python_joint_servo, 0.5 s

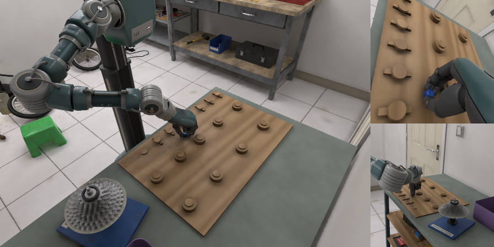R joints 41 72 -61 116 79 -43 -16, 446 -197 26, 1 0 -100, 60 80 1, 8, tips 15 35 124, 24 59 125, 6 58 125, -10 40 59, -21 40 53. Torso joints 711. Base. Camera 815 -719 653, -42 61 -67, 84 55 -4
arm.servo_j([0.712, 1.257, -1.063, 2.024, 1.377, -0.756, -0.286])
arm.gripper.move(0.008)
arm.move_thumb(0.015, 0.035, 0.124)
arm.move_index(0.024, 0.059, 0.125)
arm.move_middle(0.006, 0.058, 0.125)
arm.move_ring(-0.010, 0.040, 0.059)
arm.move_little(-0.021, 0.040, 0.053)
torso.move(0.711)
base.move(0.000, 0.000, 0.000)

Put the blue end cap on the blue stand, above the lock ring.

arm.servo_j([0.747, 1.450, -0.967, 2.002, 1.714, -0.820, -0.545])
arm.gripper.move(0.000)
arm.move_thumb(0.015, 0.048, 0.120)
arm.move_index(0.023, 0.053, 0.123)
arm.move_middle(0.005, 0.051, 0.123)
arm.move_ring(-0.010, 0.041, 0.057)
arm.move_little(-0.021, 0.041, 0.052)
